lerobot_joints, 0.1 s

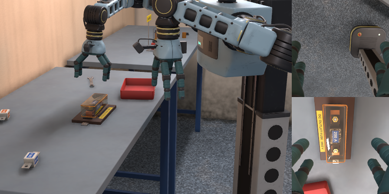R joints 111 47 -112 104 98 -76 80, 490 -189 1007, 9 2 -100, 90 -43 7, 90, tips 19 -53 131, 19 53 131, -19 53 131, -19 -53 131. L joints 103 86 -81 121 -78 108 -53, 362 360 1105, 0 0 -100, 0 -100 0, 112, tips 19 66 131, 19 -66 131, -19 -66 131, -19 66 131. Torso joints 723. Base. Camera 710 1543 1466, -23 -93 -30, -97 24 0
{"right_j1.pos": 110.6, "right_j2.pos": 47.3, "right_j3.pos": -112.2, "right_j4.pos": 104.4, "right_j5.pos": 98.3, "right_j6.pos": -76.0, "right_j7.pos": 79.7, "right_grip.pos": 81, "right_thumb_x.pos": 18.6, "right_thumb_y.pos": -53.4, "right_thumb_z.pos": 130.8, "right_index_x.pos": 18.6, "right_index_y.pos": 53.2, "right_index_z.pos": 131.2, "right_middle_x.pos": -18.6, "right_middle_y.pos": 53.2, "right_middle_z.pos": 131.2, "right_ring_x.pos": -18.6, "right_ring_y.pos": -53.1, "right_ring_z.pos": 131.2, "left_j1.pos": 102.7, "left_j2.pos": 86.4, "left_j3.pos": -80.6, "left_j4.pos": 121.0, "left_j5.pos": -77.6, "left_j6.pos": 108.4, "left_j7.pos": -53.3, "left_grip.pos": 100, "left_thumb_x.pos": 18.6, "left_thumb_y.pos": 66.1, "left_thumb_z.pos": 131.0, "left_index_x.pos": 18.6, "left_index_y.pos": -66.1, "left_index_z.pos": 131.1, "left_middle_x.pos": -18.6, "left_middle_y.pos": -66.1, "left_middle_z.pos": 131.1, "left_ring_x.pos": -18.6, "left_ring_y.pos": 66.1, "left_ring_z.pos": 131.0, "t1.pos": 722.7, "forward.pos": 0.0, "left.pos": 0.0, "turn_left.pos": 0.0}

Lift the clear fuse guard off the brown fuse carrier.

{"right_j1.pos": 110.7, "right_j2.pos": 46.2, "right_j3.pos": -112.0, "right_j4.pos": 103.2, "right_j5.pos": 102.6, "right_j6.pos": -80.4, "right_j7.pos": 78.3, "right_grip.pos": 81, "right_thumb_x.pos": 18.6, "right_thumb_y.pos": -53.4, "right_thumb_z.pos": 130.8, "right_index_x.pos": 18.6, "right_index_y.pos": 53.6, "right_index_z.pos": 130.5, "right_middle_x.pos": -18.6, "right_middle_y.pos": 53.6, "right_middle_z.pos": 130.5, "right_ring_x.pos": -18.6, "right_ring_y.pos": -53.6, "right_ring_z.pos": 130.5, "left_j1.pos": 102.7, "left_j2.pos": 86.4, "left_j3.pos": -80.5, "left_j4.pos": 121.0, "left_j5.pos": -77.5, "left_j6.pos": 108.5, "left_j7.pos": -53.3, "left_grip.pos": 100, "left_thumb_x.pos": 18.6, "left_thumb_y.pos": 66.1, "left_thumb_z.pos": 131.0, "left_index_x.pos": 18.6, "left_index_y.pos": -66.1, "left_index_z.pos": 131.1, "left_middle_x.pos": -18.6, "left_middle_y.pos": -66.1, "left_middle_z.pos": 131.1, "left_ring_x.pos": -18.6, "left_ring_y.pos": 66.1, "left_ring_z.pos": 131.0, "t1.pos": 722.4, "forward.pos": 0.1, "left.pos": 0.3, "turn_left.pos": 0.0}
